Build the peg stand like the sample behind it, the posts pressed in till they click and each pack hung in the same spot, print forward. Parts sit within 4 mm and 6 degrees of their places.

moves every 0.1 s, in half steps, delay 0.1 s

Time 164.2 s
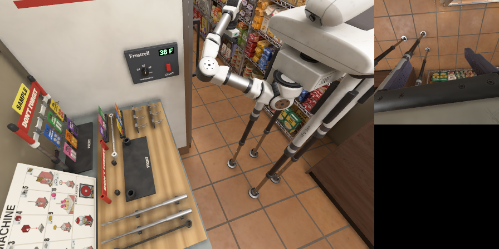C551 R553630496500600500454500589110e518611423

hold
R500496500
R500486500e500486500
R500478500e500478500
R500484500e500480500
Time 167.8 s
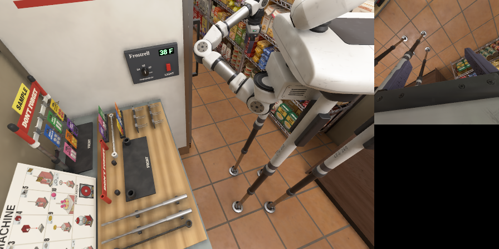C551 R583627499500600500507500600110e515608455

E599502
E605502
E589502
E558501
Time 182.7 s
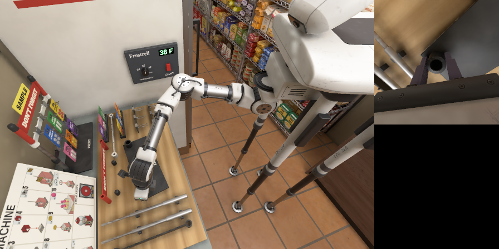C551 R451691313486599499503502600033e490614396

R504504501502500502500
R502500500
hold
hold
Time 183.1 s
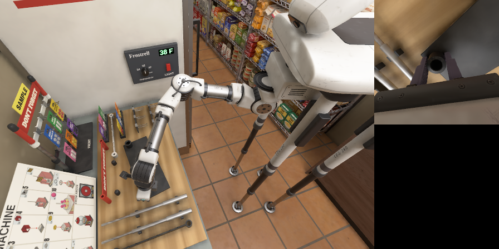C551 R452693313485599501502500600033e490614395

R502490500500500500500
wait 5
R502490500
hold
R502498500500500500514
hold
hold
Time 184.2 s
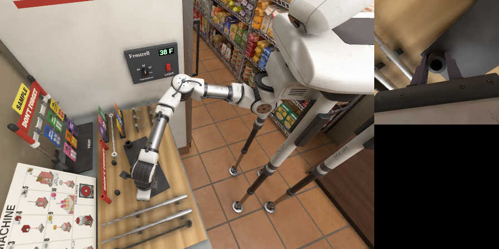C551 R452693313485599501501500600033e490614395

hold
hold
hold
R500502500
hold
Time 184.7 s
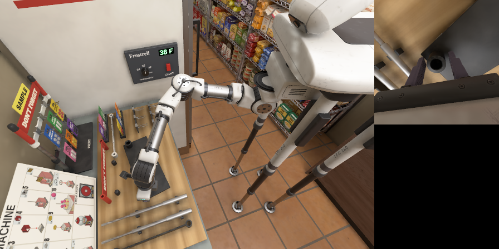C551 R452692313485599501502500600047e490614395

hold
R504480501498502500500
R508460500
R515450499501498496500
R517454497502496490500
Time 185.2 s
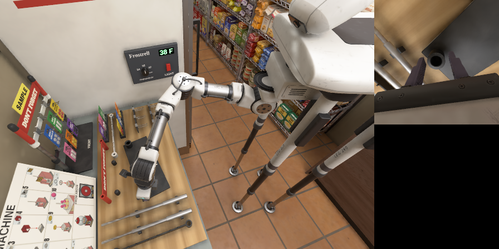C551 R453687313486599500502501600047e491611397

R520470492503492484500e502492488
R523486486504488478500e499506475
R528494481503486472500e496518467
R532496482504484468500e495526462
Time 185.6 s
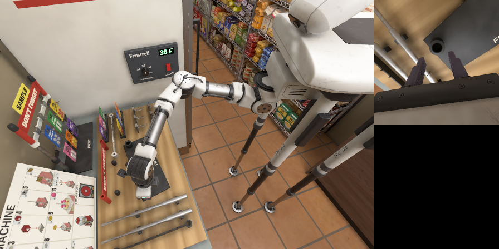C551 R458681310499600502495498600047e491612392

R532496482506482467500e498526457
R532494482506482467500e501524453
R532494480504484468500
R532494482504484468500
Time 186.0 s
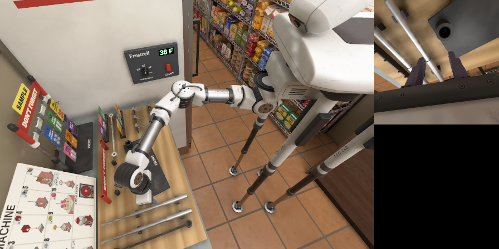C551 R465680307523597507482497598047e490618383

R530496483506484469500
R527494485506484471500
R523494488504488478500
R516496491503492484500
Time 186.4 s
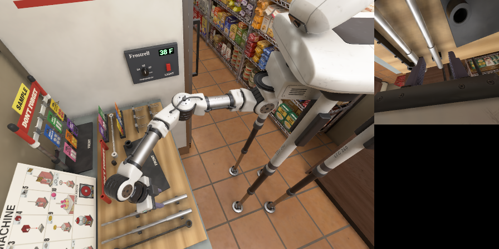C551 R471679303542589514470499595047e492623372

R509498496502496492500
hold
R500500500500500500500
hold
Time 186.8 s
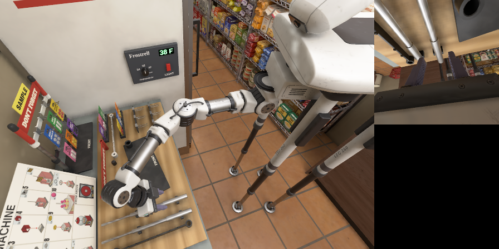C551 R473678302546587516467500595047e492624370

R502502500500500500486
R507516503
R515532507
R522542510500500498500e492510519
R524546511e492512519
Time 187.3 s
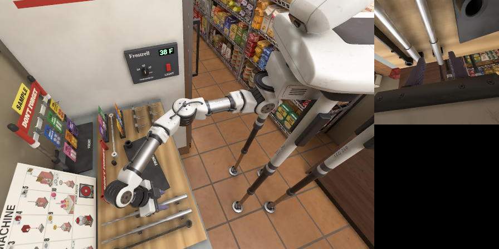C551 R474682303547587516467500595045e492626372

R521540508
R517532505500498500500
R513526505
R513522505
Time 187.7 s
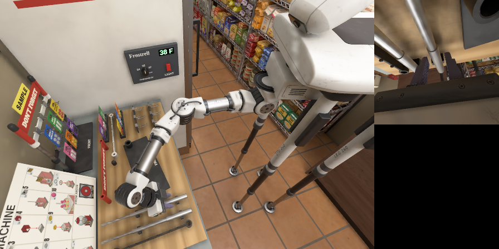C551 R479690305547587517467500594033e491629375

R507512503
hold
hold
R500500500500500500466
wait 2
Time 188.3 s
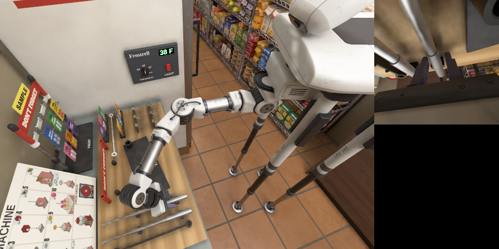C551 R480693305547587517466500594033e490630377

hold
hold
hold
hold
hold
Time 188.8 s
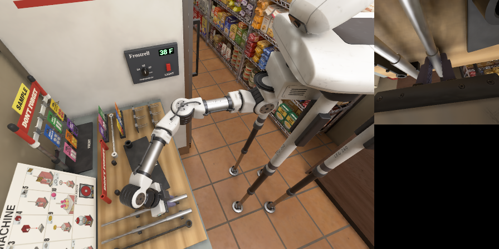C551 R481693305547587517466500594019e490630377

R500476502
R497454504
R494444509497498504500
R488450518492496509500e496462532
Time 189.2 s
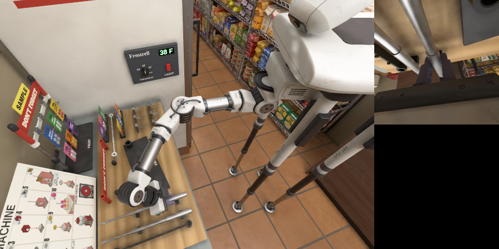C551 R480687306547587517466500594019e490628377

R478466530487492514500e496462554
R471484543481488517500
R465492552478486520500
R463494556475484522500
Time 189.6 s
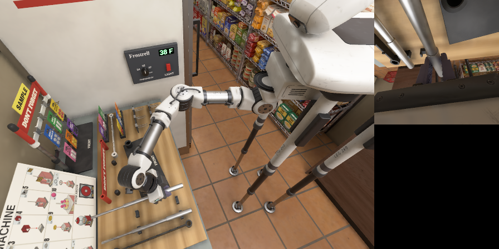C551 R475681313536593509459507591019e489622388

R460492558475484524500
R460492558475484524500e512488598
R460490558475484524500e516490595
R463490556475486524500e522500598
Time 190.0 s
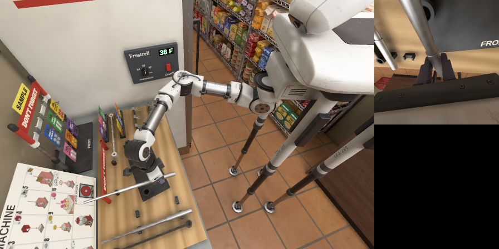C551 R466680327517598493445515582019e491619414

R463490556475486524500e526510597
R463490556475484524500e531514594
R463490556475484524500e534520588
R463490556475484524500e538528587
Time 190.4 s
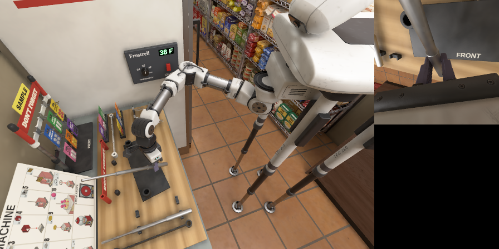C551 R459678337503597478435519573019e496621429

R463488556475484524500e541532581
R463488556475484522500e544536576
R463488556475484522500e546546570
R463488556473484523500e550550567
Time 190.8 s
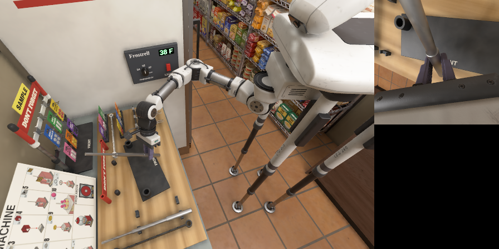C551 R451676349491591460423519561019e505627447

R465488556473486523500
R465488556475486524500
R465484556475484524500
R465486556475484524500
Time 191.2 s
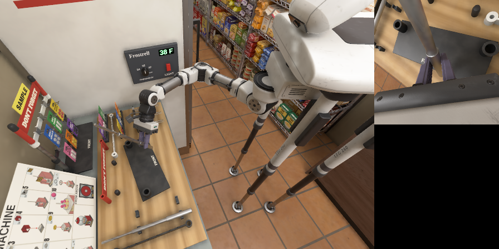C551 R443673361481579441414515548019e515639459

R465486556475484524500
R467484557475484524500e532558512
R469484555475486524500e529554508
R470486551477486522500e519550498
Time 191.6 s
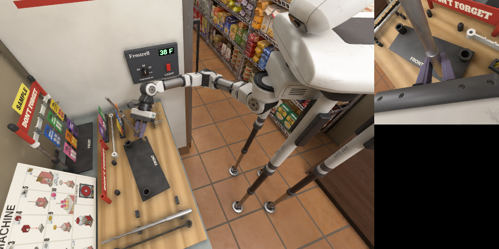C551 R436669374477563425406507535019e523653463

R476490540482488517500e510542492
R485492528488492512500e503526493
R491494515493496507500e501512496
hold
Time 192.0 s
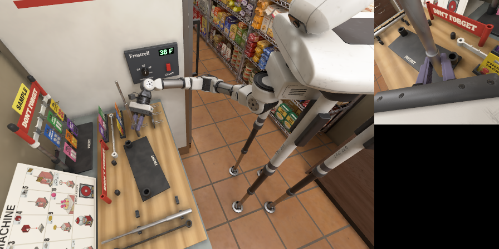C551 R431667382476550417404500527019e526662463

hold
hold
R486498487
R472498476
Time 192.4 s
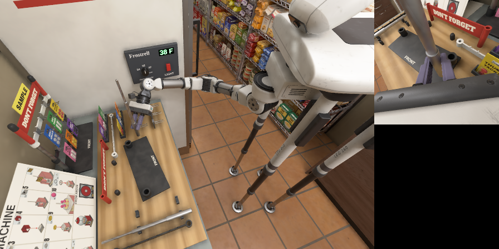C551 R431667382476550416404499527019e526662462

R461498468
R456498465
R460498466500502502500
R467502471
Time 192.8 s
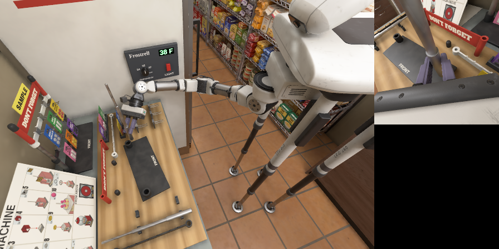C551 R422667375477550416404500527019e519660457

R479510484e486494487
R491516494
R498520500
R500520500
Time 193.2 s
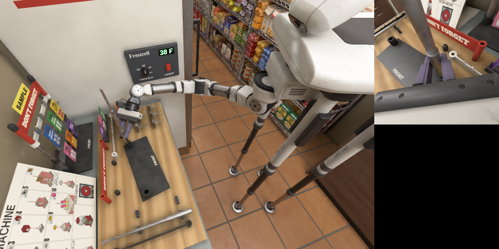C551 R418670371476549416404499527019e515660453

R500518500
R500516502
R500510500
R500504500
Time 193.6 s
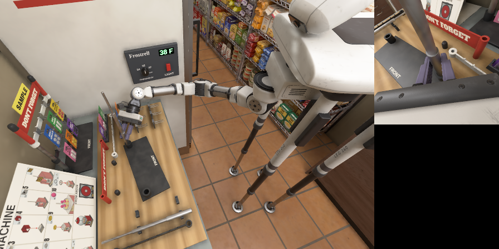C551 R418673371476549416404499528019e515662452

hold
hold
R500510500
R500522500
R500528500
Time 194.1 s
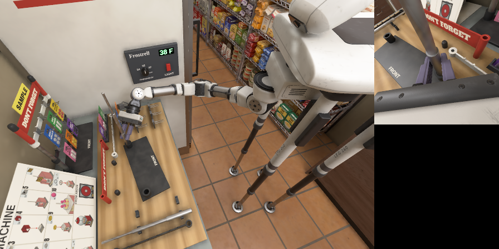C551 R418675371476549417404499527019e516663452

R500526500
R500520500
hold
hold
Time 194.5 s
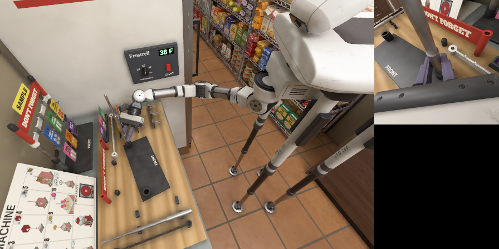C551 R418677372475548416404498528019e516665452

R498524500
R498528500
R498530500
hold
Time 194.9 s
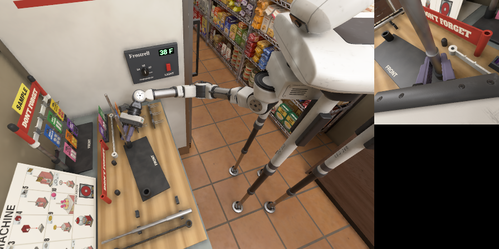C551 R419677372475547415404498528019e516666451

hold
R498518500
R498510500e497490504
R500502500e497486506
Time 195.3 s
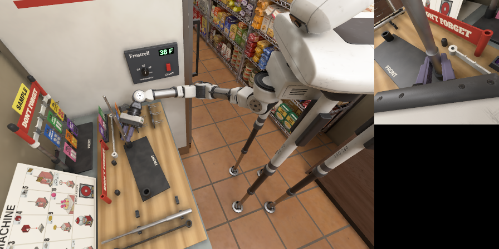C551 R418677371475547416404499528019e516665452

R500494500e495484503
R500492500
hold
hold
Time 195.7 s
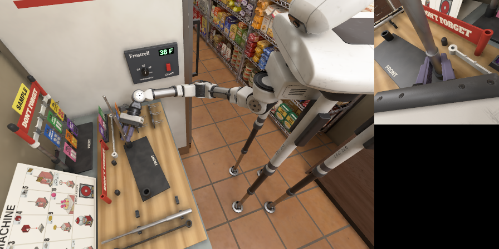C551 R418677371475549416404499528019e516664452

R502498500500500500500
hold
hold
hold
R500498500
hold
hold
hold
R500500500500500500521
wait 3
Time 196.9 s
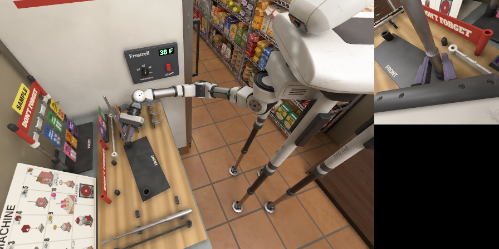C551 R418677371475549416404499528030e516664452

hold
hold
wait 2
R506486520
R513470539502500500506
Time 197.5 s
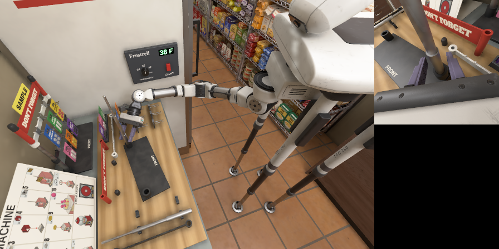C551 R418677371475549416404499528040e516664452

R520464543504500499500
R531468528505502493500
R545476498511506488500e520470532
R557482470518510483500e514454531
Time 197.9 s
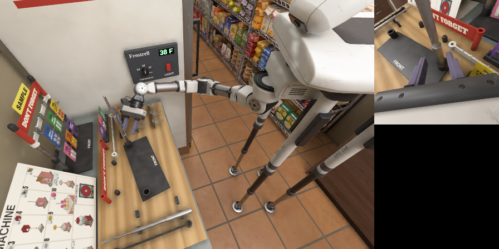C551 R424670379476553418404501529046e521659459

R569486450521514477500e507440528
R576486441523514476500
R579484440525514474500
R579482440525514474500e478416496
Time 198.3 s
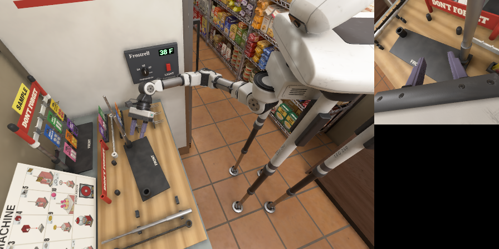C551 R439667368478569431409510539046e521645463

R579482438523516474500e472412485
R581482438523516474500
R579482440526516472500
R575484439526514472500e460418452
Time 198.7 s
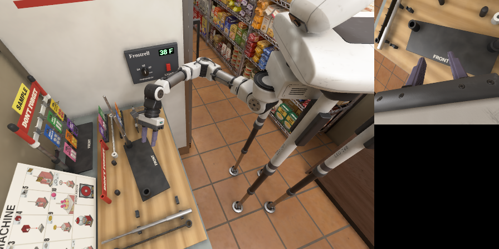C551 R457663355485584447417518553046e514627458

R569488436523514474500
R563492435523516474500
R554498433525516474500
R546504431525516476500e453452405
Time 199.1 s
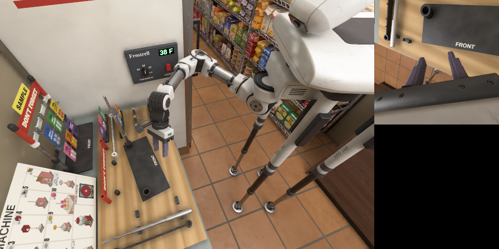C551 R471661342497594465428523566046e505613443

R538510428525516476500e455462396
R530512426525516476500e458472388
R521518425525514476500
R513524423527514477500
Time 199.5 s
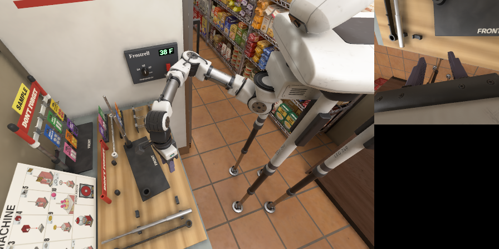C551 R478663326511598483441520578046e495607420

R505530422527516477500
R497532418527516477500e481520366
R494534417525516478500e490528362
R494534417525516478500e501538358
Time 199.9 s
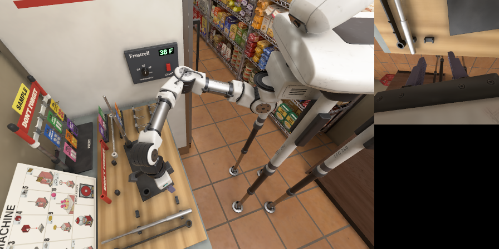C551 R479669311526597499452514586046e491610398

R493534419525516478500e513546356
R494532424524514480500e528548355
R495526440519510485500
R496518456514508490500
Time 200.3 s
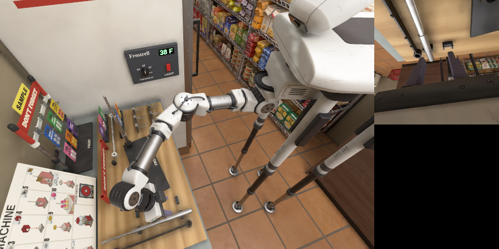C551 R478676294542590513463504593046e494619367

R496510479507504495500
hold
R498500500
hold
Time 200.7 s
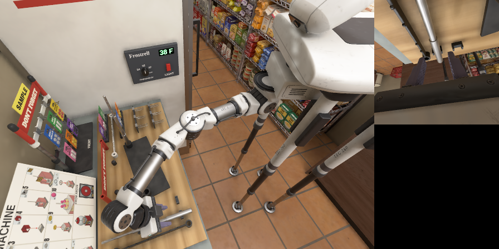C551 R477678288547586517467499594046e499624354

R500502500500500500488
R507516503
R517530505
R523542508
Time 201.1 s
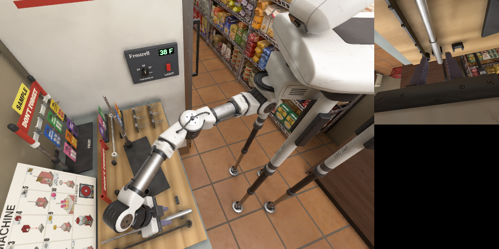C551 R479682289547586517467499594034e498626356

R525546509
R523542508e489512524
R517532505e494506519
R513526505e495506513
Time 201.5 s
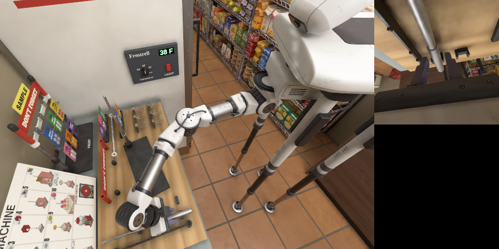C551 R483690290547587517467499594034e496628360

R511522504e497504514
R507514503e498504510
hold
hold
